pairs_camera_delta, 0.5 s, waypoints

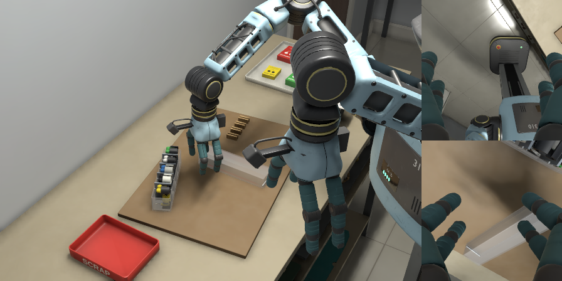R -16 46 1471, 0 80 61, -34 -57 75, 64, tips 19 -40 131, 19 40 131, -19 40 131, -19 -40 132. L 127 92 804, 0 79 61, -32 -58 75, 112, tips 19 66 131, 19 -66 131, -19 -66 131, -19 66 131. Base. Camera 1040, 0 -79 -61

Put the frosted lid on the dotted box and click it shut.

R: position x=+76 y=-24 z=+50 rotation rx=+0.3 ry=+37.2 rz=+27.9 grip=+1 thumb thumb_x=+0 thumb_y=+0 thumb_z=+0 index index_x=+0 index_y=+0 index_z=+0 middle middle_x=+0 middle_y=+1 middle_z=+0 ring ring_x=+0 ring_y=-1 ring_z=+0 | L: position x=+0 y=+0 z=+0 rotation rx=-0.1 ry=+0.0 rz=+0.1 | base forward=+0 left=+0 turn_left=+0.0
